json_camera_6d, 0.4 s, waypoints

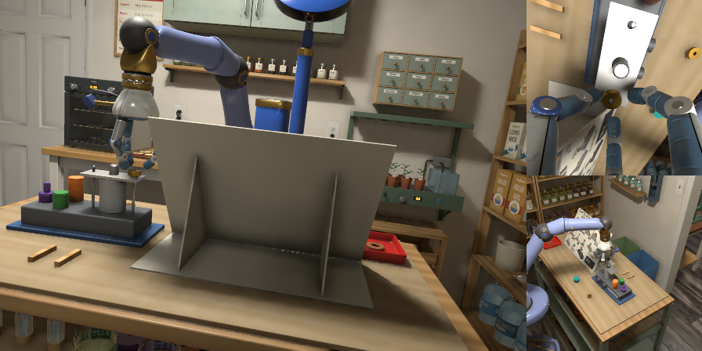R -272 -29 774, -11 98 19, 36 -14 92, 37, tips 0 -26 146, 23 13 146, -23 13 146. Base. Camera 313, 11 -98 -18
{"arm": {"position": [-0.272, -0.029, 0.774], "rotation": [-0.925, -0.167, 0.342, 0.365, -0.135, 0.921], "gripper": 0.037, "thumb": [0.000, -0.026, 0.146], "index": [0.023, 0.013, 0.146], "middle": [-0.023, 0.013, 0.146]}, "base": [0.000, 0.000, 0.000]}

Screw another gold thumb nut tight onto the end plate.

{"arm": {"position": [-0.291, -0.054, 0.829], "rotation": [-0.963, -0.054, -0.264, -0.247, -0.213, 0.945], "gripper": 0.037, "thumb": [0.000, -0.026, 0.146], "index": [0.023, 0.013, 0.146], "middle": [-0.023, 0.013, 0.146]}, "base": [0.000, 0.000, 0.000]}
